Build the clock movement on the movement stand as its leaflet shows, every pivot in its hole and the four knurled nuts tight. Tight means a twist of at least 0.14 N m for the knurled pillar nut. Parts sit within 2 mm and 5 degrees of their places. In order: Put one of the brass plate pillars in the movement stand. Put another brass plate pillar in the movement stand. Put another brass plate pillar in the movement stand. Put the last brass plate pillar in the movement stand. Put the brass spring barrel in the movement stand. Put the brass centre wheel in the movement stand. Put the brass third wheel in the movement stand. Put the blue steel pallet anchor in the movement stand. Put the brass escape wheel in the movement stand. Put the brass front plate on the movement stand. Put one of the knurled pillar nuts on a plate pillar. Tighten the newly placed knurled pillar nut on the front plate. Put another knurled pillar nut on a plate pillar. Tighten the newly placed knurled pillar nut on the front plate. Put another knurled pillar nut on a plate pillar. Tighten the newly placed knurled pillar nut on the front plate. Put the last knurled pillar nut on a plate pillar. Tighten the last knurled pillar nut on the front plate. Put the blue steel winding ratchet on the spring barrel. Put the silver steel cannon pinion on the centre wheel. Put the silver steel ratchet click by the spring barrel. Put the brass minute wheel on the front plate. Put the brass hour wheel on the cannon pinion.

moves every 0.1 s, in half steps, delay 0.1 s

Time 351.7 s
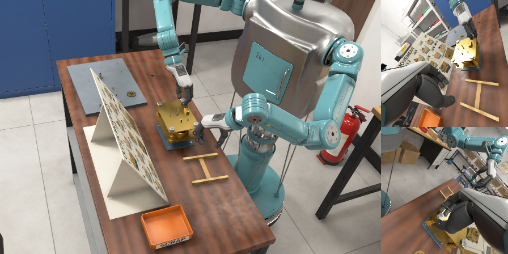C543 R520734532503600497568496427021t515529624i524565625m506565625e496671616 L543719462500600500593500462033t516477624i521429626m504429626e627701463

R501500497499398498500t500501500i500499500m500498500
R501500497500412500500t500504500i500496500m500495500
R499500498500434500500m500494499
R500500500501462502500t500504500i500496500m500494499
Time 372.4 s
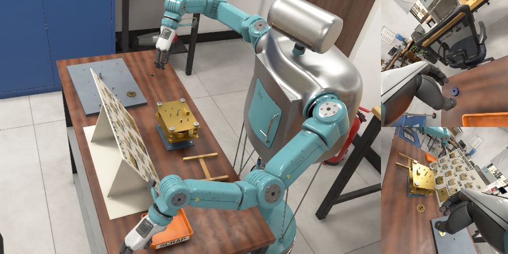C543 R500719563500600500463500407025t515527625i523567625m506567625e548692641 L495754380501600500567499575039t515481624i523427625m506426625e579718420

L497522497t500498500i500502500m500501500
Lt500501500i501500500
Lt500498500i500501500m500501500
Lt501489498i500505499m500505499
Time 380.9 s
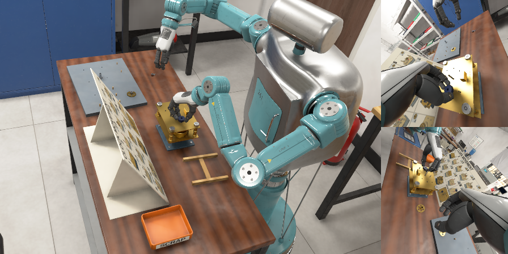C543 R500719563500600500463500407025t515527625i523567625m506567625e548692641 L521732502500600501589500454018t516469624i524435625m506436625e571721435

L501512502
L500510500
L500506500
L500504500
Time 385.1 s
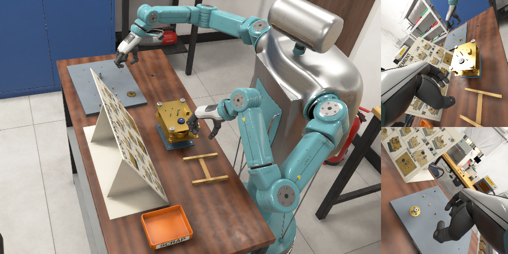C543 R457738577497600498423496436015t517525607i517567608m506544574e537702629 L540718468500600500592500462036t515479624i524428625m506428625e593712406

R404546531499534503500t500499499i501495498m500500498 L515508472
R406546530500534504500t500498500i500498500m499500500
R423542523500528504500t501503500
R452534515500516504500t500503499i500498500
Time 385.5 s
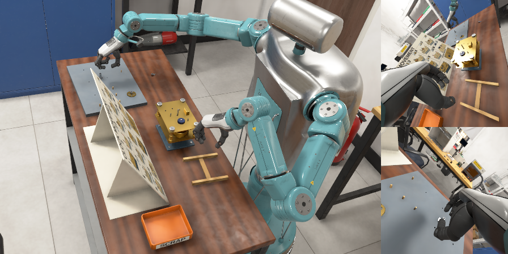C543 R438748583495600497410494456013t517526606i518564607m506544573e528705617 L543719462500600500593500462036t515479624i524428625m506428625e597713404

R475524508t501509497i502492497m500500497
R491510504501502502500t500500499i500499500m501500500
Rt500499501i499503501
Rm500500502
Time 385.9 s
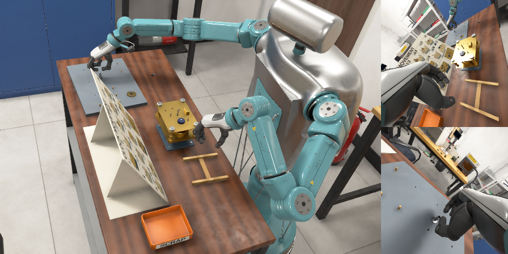C543 R433752584494600497408493460006t518531605i518561606m506543573e527706613 L543719462500600500593500462036t515479624i524428625m506428625e597713404

hold
hold
hold
R498498501
hold
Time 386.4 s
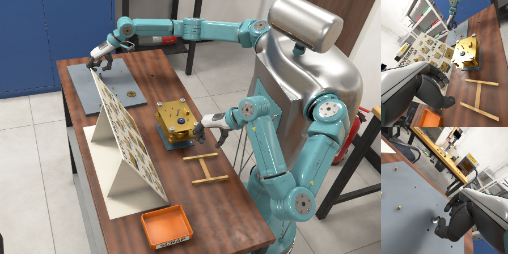C543 R433752585494600497408493460010t517529606i518565608m506544574e527706613 L543719462500600500593500462036t515479624i524428625m506428625e597713404

hold
hold
R501512497
R501522497
R499528498
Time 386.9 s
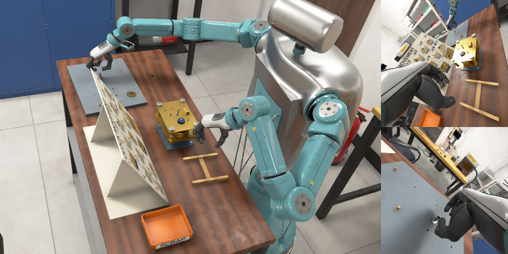C543 R433753584494600497408493460010t517529606i518565608m506544574e527707613 L543719462500600500593500462036t515479624i524428625m506428625e597713404

R499526498
R499518498
hold
hold
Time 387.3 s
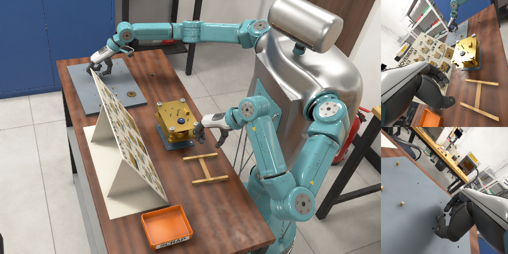C543 R433758584494600497408493460010t517529606i518565608m506544574e527708612 L543719462500600500593500462036t515479624i524428625m506428625e597713404

Rt500503500i500497500
Rt500505500i500495500
hold
Ri500495500
Rt500502500i500495500
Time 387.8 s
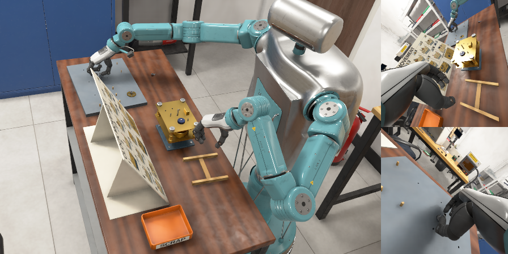C543 R433758584494600497408493460004t517533606i518560608m506543574e527708612 L543719462500600500593500462036t515479624i524428625m506428625e597713404

Ri500495500
Rt500502500i500495500
Rt500498500i500499500
Rt501500499i501498499m500500499
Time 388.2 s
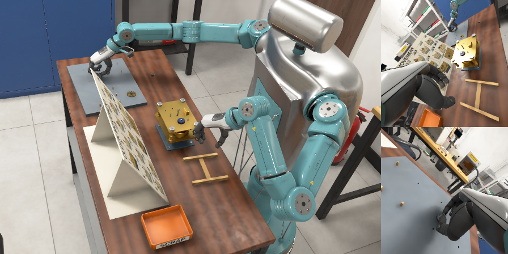C543 R433758584494600497408493460000t517534607i518556609m506543574e527708612 L543719462500600500593500462036t515479624i524428625m506428625e597713404

Rt501503498i501497497m500500497
hold
Rt500505498i500496498m500500497
Rm500500497
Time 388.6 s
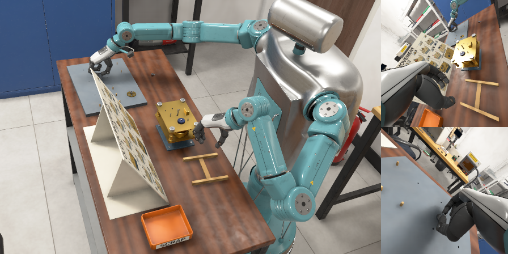C543 R433758584494600497408493460000t518535606i519555607m506544571e527708612 L543719462500600500593500462036t515479624i524428625m506428625e597713404

Rm500500497
Rm500500497
R500498500m500500497
R500492500m500500497
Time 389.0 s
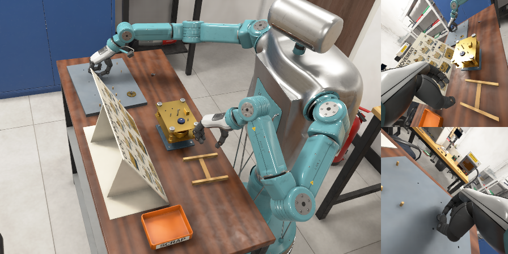C543 R433758584494600497408493460000t517535606i519554607m506544567e527708612 L543719462500600500593500462036t515479624i524428625m506428625e597713404

R500484500
R500480500m500500497
R500480500
hold
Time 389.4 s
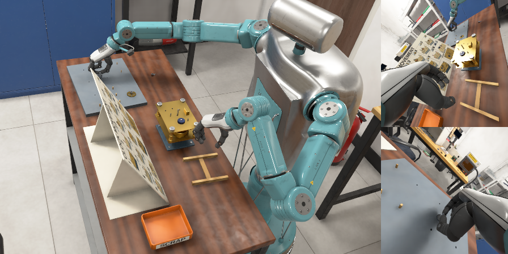C543 R433754584494600497408493460000t517535606i519554607m506544564e527707613 L543719462500600500593500462036t515479624i524428625m506428625e597713404

R500496500m500501499
hold
hold
R510492492500498500500
R523484482500496500500
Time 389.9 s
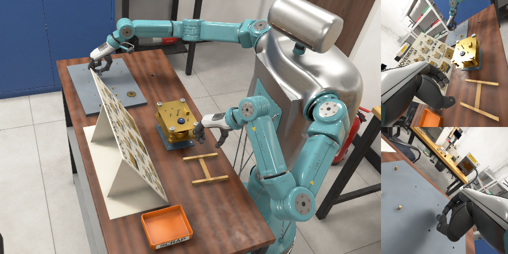C543 R433753584494600497408493460000t517535606i519554607m506545563e527707613 L543719462500600500593500462036t515479624i524428625m506428625e597713404

R541478464500490500500e520494537
R560476447500484500500
R573474436499482498500
R578474431499482498500
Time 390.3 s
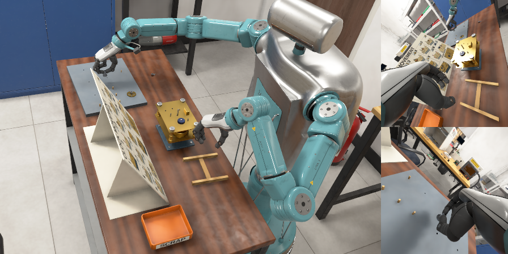C543 R445748573494600497413493451000t517535606i519554607m506545563e532706622 L543719463500600500593500462036t515479624i524428625m506428625e597713404

R578474431499480498500
R578474431499480498500
R578472431499480498500
R578472431497482499500
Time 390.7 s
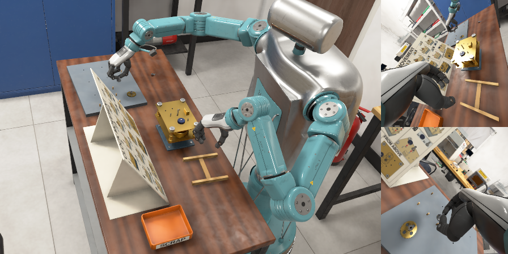C543 R460743561494600496419493441000t517535606i519554607m506545563e535705626 L543719463500600500593500462036t515479624i524428625m506428625e597713404

R576472432497482499500
R575474430499480498500
R577472430499480498500e489492489
R578472431499480498500
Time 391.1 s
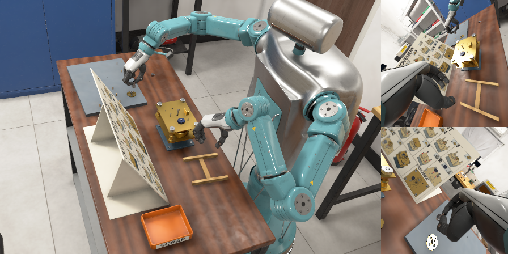C543 R476737546495600495428493431000t517535606i519554607m506545563e534705625 L543719463500600500593500462036t515479624i524428625m506428625e597713404

R576472432500482500500
R575472430500482500500
R576472432499480498500
R578474431499480498500
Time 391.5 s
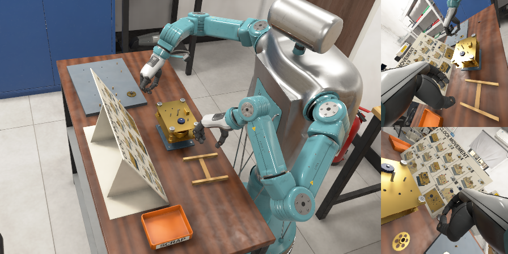C543 R495730530496600494440493421000t517535606i519554607m506545563e530705620 L543719462500600500593499462036t515479624i524428625m506428625e597713404

R578474431499482498500
R576474432499482498500
R568480440500482500500
R557490449500482500500
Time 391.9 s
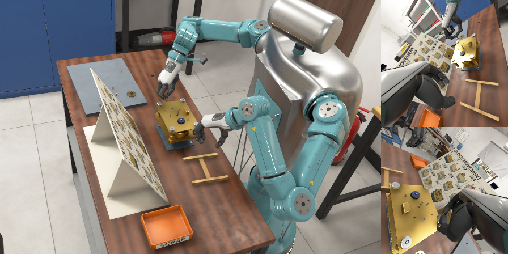C543 R511725516497600494451493413000t517535606i519554607m506545563e524705609 L543719462500600500593499462036t515479624i524428625m506428625e597713404

R539502464
R522512480
R510512492
hold
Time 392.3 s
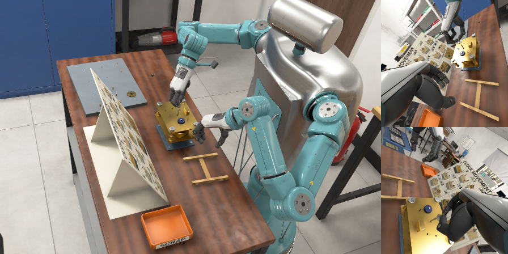C543 R516726511497600493455493411000t517535606i519554607m506545563e523706604 L543719462500600500593500462036t515479624i524428625m506428625e597713404

hold
hold
R497504499
R497508499
R497506499
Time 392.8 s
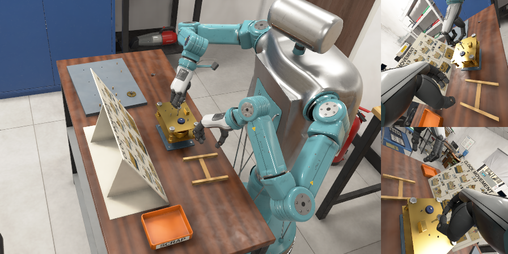C543 R516727511497600493455493411000t517535606i519554607m506545563e523707604 L543719463500600500593500462036t515479624i524428625m506428625e597713404

hold
hold
hold
R502500499
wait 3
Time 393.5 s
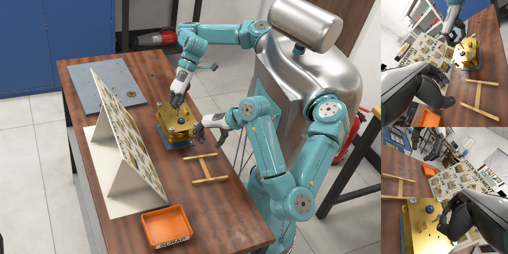C543 R516728511497600493455493411000t517535606i519554607m506545563e523707604 L543719462500600500593500462036t515479624i524428625m506428625e597713404

R500504500e500496506
R500508500
R500510500
R500510500497498499500
R500508500
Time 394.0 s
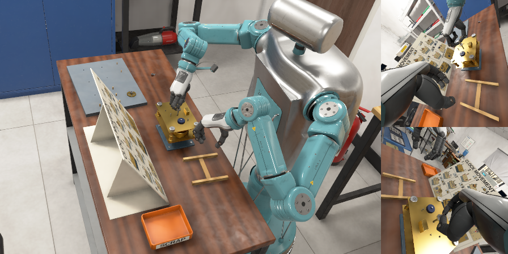C543 R516730511498600493455492411000t517535606i519554607m506545563e524707605 L543719462500600500593500462036t515479624i524428625m506428625e597713404

R500508500497500499500
hold
Rt502504498i501497499
hold
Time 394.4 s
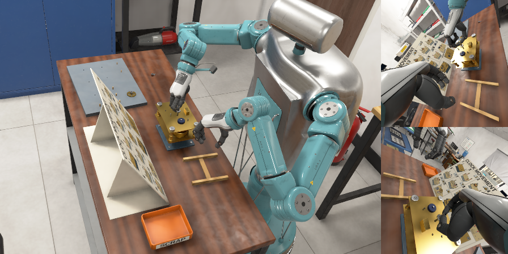C543 R516731511498600492455492411000t517535606i519555607m506545563e524708606 L543719462500600500593500462036t515479624i524428625m506428625e597713404

hold
R501512502499500498500
R499524503497500497500
R498526501497500497500
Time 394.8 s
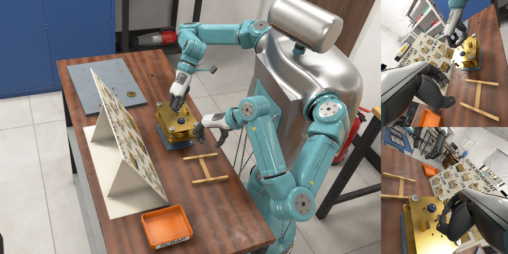C543 R516732511499600491455492411000t518536606i519555608m506545563e525710607 L543719462500600500593500462036t515479624i524428625m506428625e597713404

R500520500
R502512499499500498500
hold
hold
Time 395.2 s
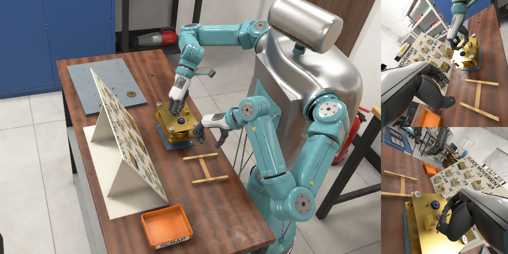C543 R516736511501599490455491411000t518536606i519555608m506545563e526711607 L543719462500600500593500462036t515479624i524428625m506428625e597713404

R500500500
Rt500503499i500497499
Rt500501500i500499500
Rt500499500i500501500
Rt500499500
Rt500498500i500502500
Rt500497500i500503500
Rt500494500i499508499m500500502
Rt500495501i499507500m500499506
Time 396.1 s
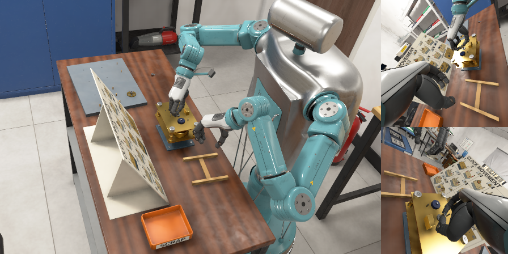C543 R516736511501599490455491411006t518531606i519559608m506545563e526711607 L543719462500600500593500462036t515479624i524428625m506428625e597713404

Rt500498500i499505500
Ri499502500m500500506
Rm500500506
Rm500500505
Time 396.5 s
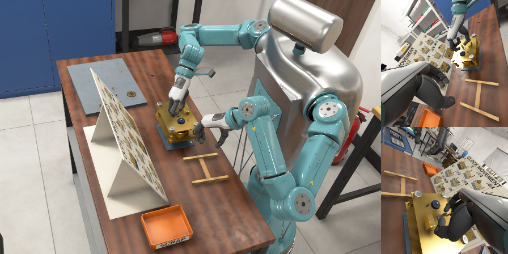C543 R516736511501599490455491411010t518529606i518564608m506544570e526711607 L543719462500600500593500462036t515479624i524428625m506428625e597713404

hold
hold
R500492500m500500501
R500480500
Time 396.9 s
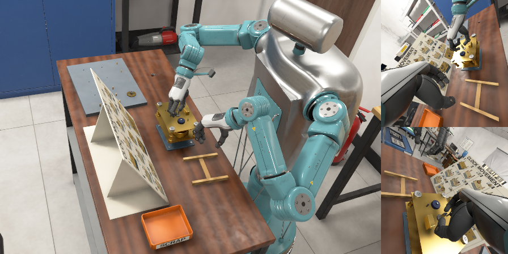C543 R516735511501599490455491411010t518529606i518565608m506543574e526711607 L543719462500600500593500462036t515479624i524428625m506428625e597713404

R500466500
R500456500
R500462500
R500474500
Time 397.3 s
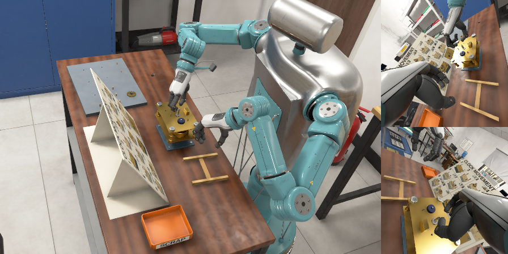C543 R516728511500599490455491411010t518529606i518565608m506543574e524707606 L543719462500600500593500462036t515479624i524428625m506428625e597713404

R500486500
hold
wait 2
Rt500499502i500501503
Rt500494509i498509511
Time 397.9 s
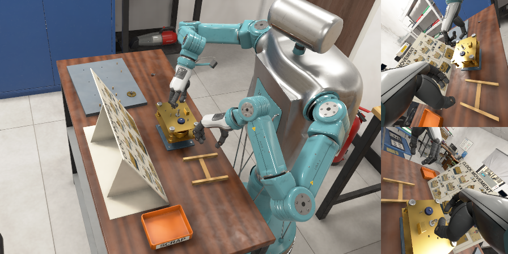C543 R516726511501599490455491411010t518529606i518565608m506543574e524706606 L543719462500600500593500462036t515479624i524428625m506428625e597713404

Rt500482517i497524517
Rt499468516i498533513
Rt498470509i500526505
Rt498477500i501515498
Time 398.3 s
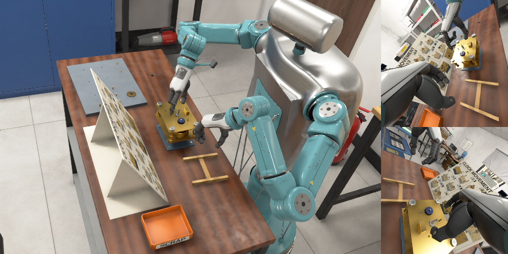C543 R516726511501599490455491411062t517496625i515601625m506543574e524706606 L543719462500600500593500462036t515479624i524428625m506428625e597713404

Rt498489498i501506498
hold
hold
hold
R496494512500504500500t500505501i500495500
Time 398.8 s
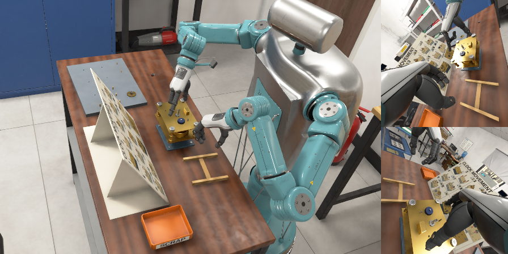C543 R516726511501599490455491411069t515488623i516601625m506543574e524706606 L543719462500600500593500462036t515479624i524428625m506428625e597713404

R492490529502510499500t500511501i499490500
R483500559502526499500t500515501i500491500
R474512584502540499500t500513500
R472522600503548497500t500511500i500493499
